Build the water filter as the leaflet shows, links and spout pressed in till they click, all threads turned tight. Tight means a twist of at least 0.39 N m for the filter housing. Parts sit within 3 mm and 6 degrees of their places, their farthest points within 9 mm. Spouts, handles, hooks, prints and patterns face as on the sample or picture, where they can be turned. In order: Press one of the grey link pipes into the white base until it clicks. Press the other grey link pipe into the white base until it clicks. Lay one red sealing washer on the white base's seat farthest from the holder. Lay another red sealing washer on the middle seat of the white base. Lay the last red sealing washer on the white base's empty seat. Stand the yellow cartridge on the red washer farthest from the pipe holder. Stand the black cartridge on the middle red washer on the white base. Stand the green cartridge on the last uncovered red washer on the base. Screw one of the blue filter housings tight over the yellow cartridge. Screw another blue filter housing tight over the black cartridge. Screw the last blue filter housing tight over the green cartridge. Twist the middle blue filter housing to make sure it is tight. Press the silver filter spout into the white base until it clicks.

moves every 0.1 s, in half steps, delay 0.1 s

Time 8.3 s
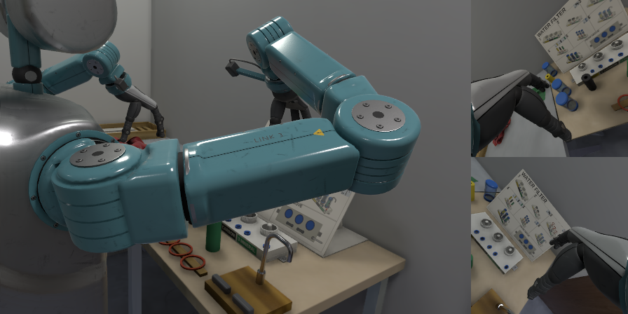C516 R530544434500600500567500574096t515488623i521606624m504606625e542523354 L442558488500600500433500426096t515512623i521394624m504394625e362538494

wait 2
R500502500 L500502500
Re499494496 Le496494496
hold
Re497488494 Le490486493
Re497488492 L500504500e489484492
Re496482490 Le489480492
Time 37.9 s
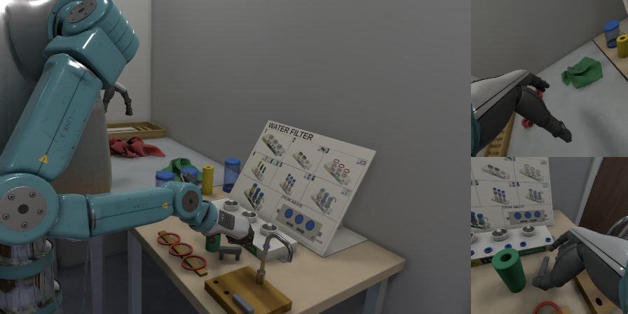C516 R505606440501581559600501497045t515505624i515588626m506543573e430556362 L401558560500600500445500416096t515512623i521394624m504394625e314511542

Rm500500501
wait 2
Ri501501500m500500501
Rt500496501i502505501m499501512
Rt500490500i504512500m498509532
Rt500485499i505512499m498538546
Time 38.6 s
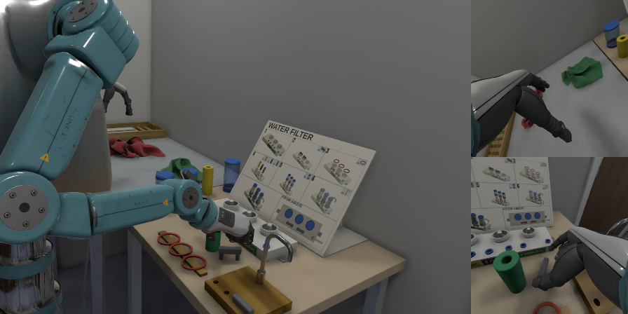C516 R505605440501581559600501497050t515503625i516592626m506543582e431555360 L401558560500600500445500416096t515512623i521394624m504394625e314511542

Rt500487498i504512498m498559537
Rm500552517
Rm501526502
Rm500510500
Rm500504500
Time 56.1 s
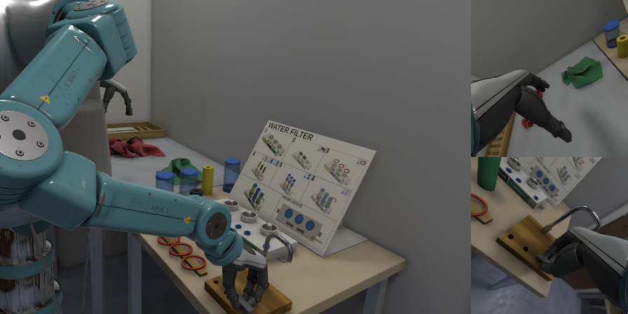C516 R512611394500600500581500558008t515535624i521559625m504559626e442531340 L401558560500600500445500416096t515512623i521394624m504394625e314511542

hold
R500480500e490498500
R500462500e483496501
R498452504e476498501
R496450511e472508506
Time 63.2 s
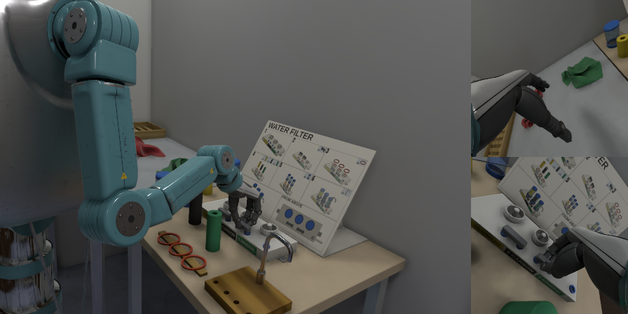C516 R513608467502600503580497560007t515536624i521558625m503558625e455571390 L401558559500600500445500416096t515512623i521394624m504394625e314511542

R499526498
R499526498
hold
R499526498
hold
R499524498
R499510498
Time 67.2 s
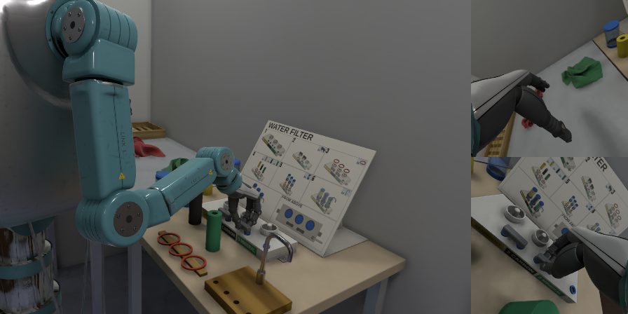C516 R513608468503600504579495561007t515535624i521557625m503557624e454571390 L401558559500600500445500416096t515512623i521394624m504394625e314511542

hold
R499510498
R499498498
R500498500
R498498501
hold
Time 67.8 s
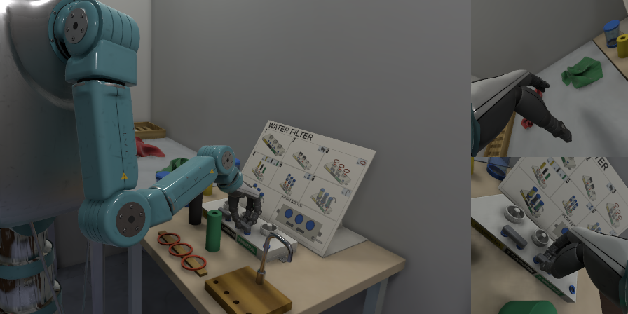C516 R513607467502600503579497561007t515536624i521558625m503558625e455571390 L402558560500600500445500416096t515512623i521394624m504394625e314511542

hold
R500498500
R500496500
hold
hold
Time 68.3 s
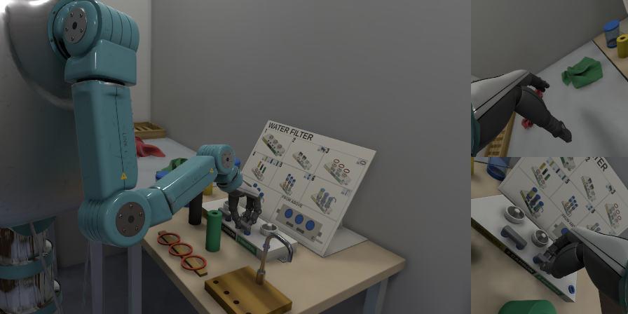C516 R513607467502600503579497561007t515536624i521558625m503558625e455571390 L401558560500600500445500416096t515512623i521394624m504394625e314511542

hold
R500490500
R500480500
R500476500
R500478500
R500486500
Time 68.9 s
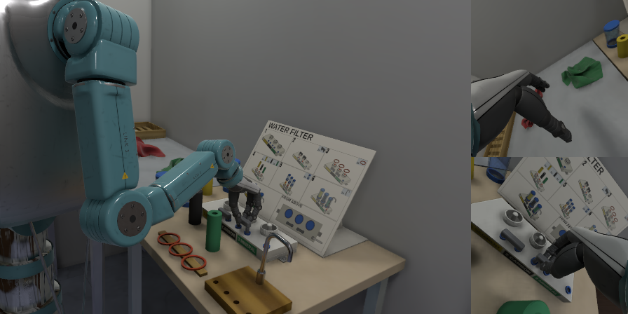C516 R513603467502600503579497561007t515536624i521558625m503558625e455571390 L401558560500600500445500416096t515512623i521394624m504394625e314511542

hold
hold
hold
hold
R500512500
R502524499498500501500
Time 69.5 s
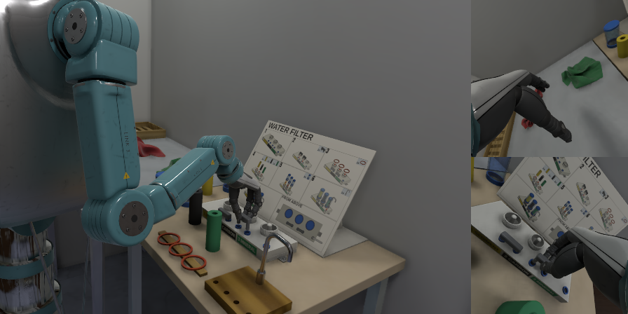C516 R513602468502600503579497561007t515536624i521558625m503558625e456571390 L401558560500600500445500416096t515512623i521394624m504394625e314511542

R502530499
R500528500
hold
R500506500
hold
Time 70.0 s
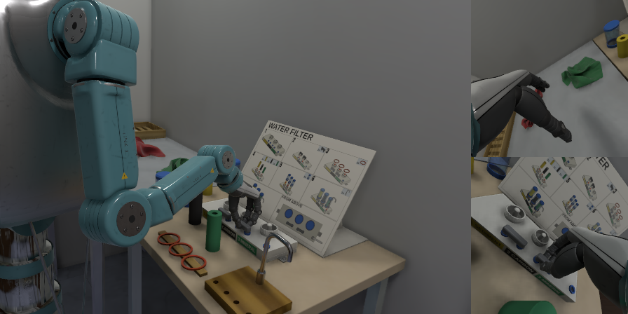C516 R513608467501600502579498561007t515536624i521558625m503558625e455571390 L401558559500600500445500416096t515512623i521394624m504394625e314511542

hold
R500508500
R500516500
R500522500
R499526498
R499526498
hold
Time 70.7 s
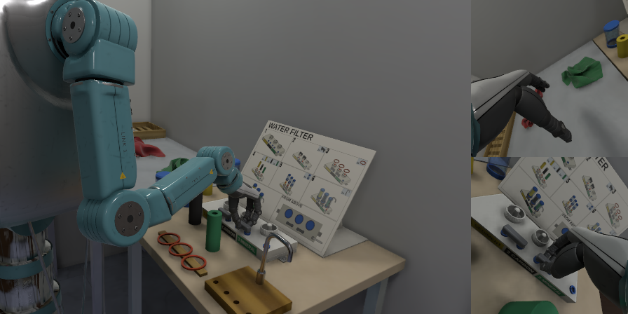C516 R513608468502600503579496561007t515535624i521557625m503557625e455571390 L401558559500600500445500416096t515512623i521394624m504394625e314511542

hold
R499510498
R499498498
R500496500
hold
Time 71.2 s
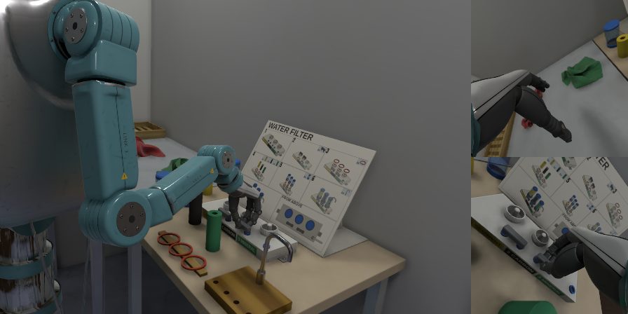C516 R513607467501600502579498561007t515536624i521558625m503558625e455571390 L402559560500600500445500416096t515512623i521394624m504394625e314511542

hold
hold
R500498500
hold
R500498500
hold
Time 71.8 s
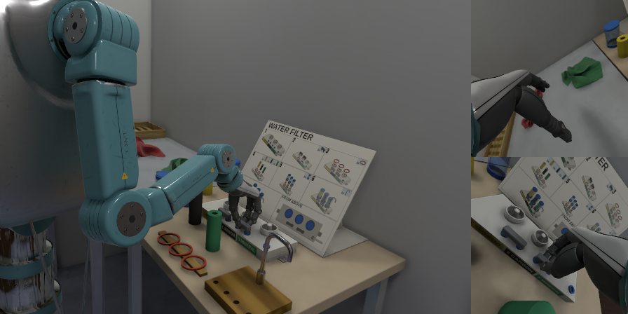C516 R513607467501600502579498561007t515536624i521558625m503558625e455571390 L401558560500600500445500416096t515512623i521394624m504394625e314511542

hold
R500490500
R500480500
R500476500
R500478500
R500486500
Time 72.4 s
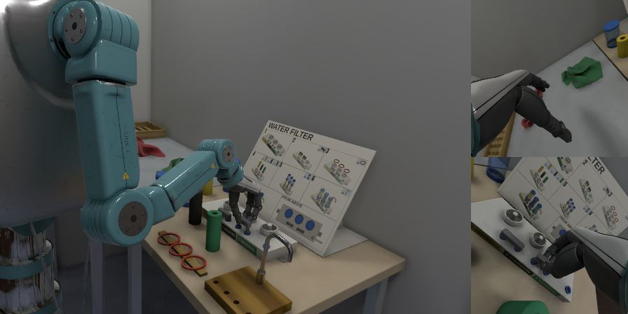C516 R513603467501600502579498561007t515536624i521558625m503558625e456571391 L401558560500600500445500416096t515512623i521394624m504394625e314511542

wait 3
R500500500
hold
hold
R500512500
R500524500
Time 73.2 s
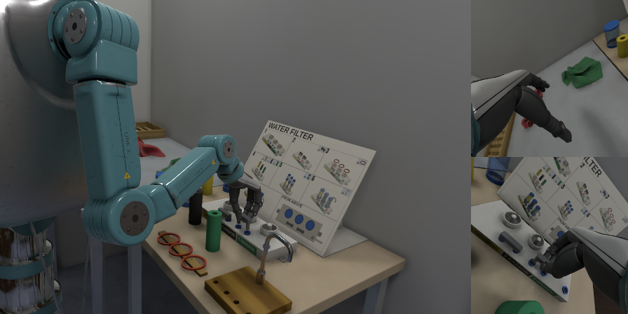C516 R513602467501600502579498561007t515536624i521558625m503558625e456571391 L401558560500600500445500416096t515512623i521394624m504394625e314511542

R500530500
R500528500502502499500
R500518500
hold
hold
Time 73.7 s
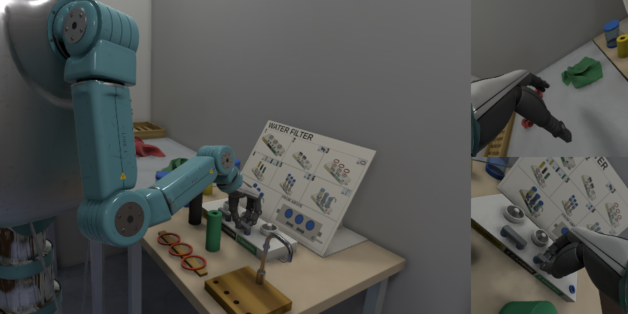C516 R513608467502600503580497560007t515536624i521558625m503558625e454571390 L401558559500600500445500416096t515512623i521394624m504394625e314511542

hold
R500510500
R500518500
R500526500
R500532500
R500534500
R499532498498500504500
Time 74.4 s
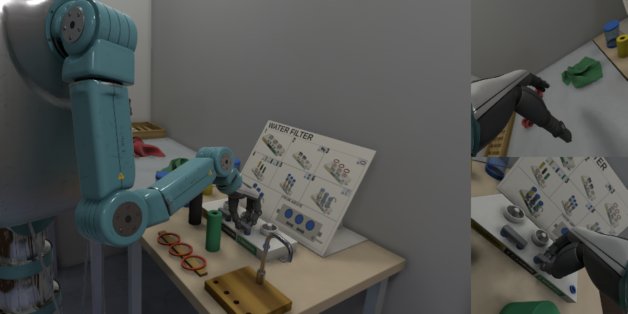C516 R513608468503600504580495560007t515535624i521557624m503557624e454571390 L401558559501600500445500416096t515512623i521394624m504394625e314511542

hold
hold
R500522500
R500512500
R500504500
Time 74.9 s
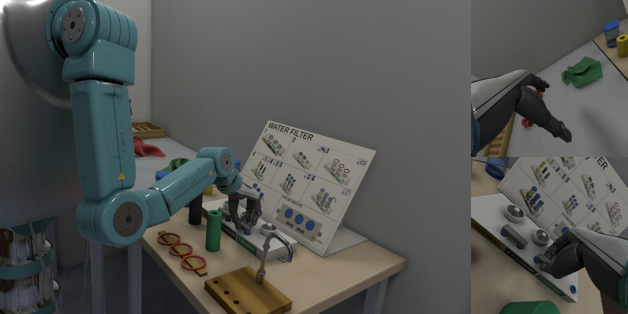C516 R513608468502600504580496560007t515535624i521557624m503557624e454571390 L401558559500600500445500416096t515512623i521394624m504394625e314511542

R500498500
R500496500
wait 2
Rt502521492i500488495m501493497
Rt499500500i500499500m500499500
Rt500499500i500501500m500501500
Rt500499500i499501500m500502500
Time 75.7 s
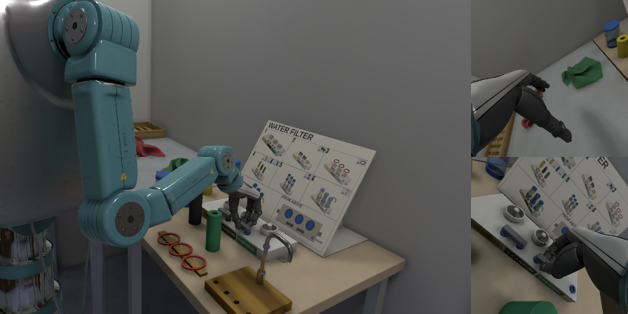C516 R513608467501600503580497560009t515534624i521558625m503558625e454571390 L402558560500600500445500416096t515512623i521394624m504394625e314511542

Rt500499499i500502499m500502499
Rt500498499i500502499m500503499
Rt500492500i500510500m500508500
Rt500487500i500515501m500513501
Rt500484501i500518501m501517501
